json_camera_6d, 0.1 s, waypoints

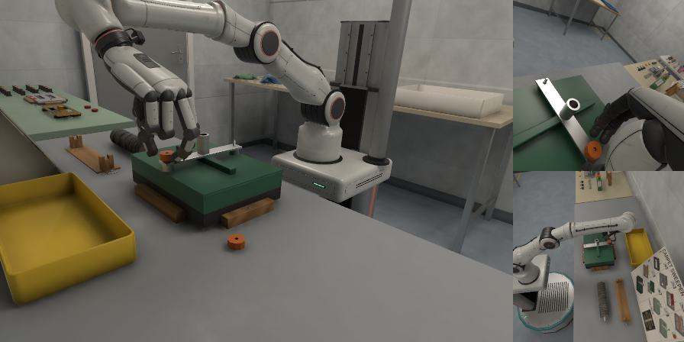R -178 -43 680, -3 94 35, 93 16 -34, 42, tips 21 34 177, 34 98 178, 9 98 178, -14 57 94, -31 56 84. Camera 1145, 4 -93 -35
{"arm": {"position": [-0.178, -0.043, 0.680], "rotation": [0.372, -0.317, 0.872, 0.928, 0.157, -0.339], "gripper": 0.042, "thumb": [0.021, 0.034, 0.177], "index": [0.034, 0.098, 0.178], "middle": [0.009, 0.098, 0.178], "ring": [-0.014, 0.057, 0.094], "little": [-0.031, 0.056, 0.084]}}

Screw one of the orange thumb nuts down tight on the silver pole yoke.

{"arm": {"position": [-0.178, -0.043, 0.680], "rotation": [0.379, -0.320, 0.869, 0.925, 0.158, -0.345], "gripper": 0.038, "thumb": [0.021, 0.037, 0.177], "index": [0.034, 0.094, 0.178], "middle": [0.009, 0.095, 0.178], "ring": [-0.014, 0.058, 0.093], "little": [-0.030, 0.056, 0.084]}}
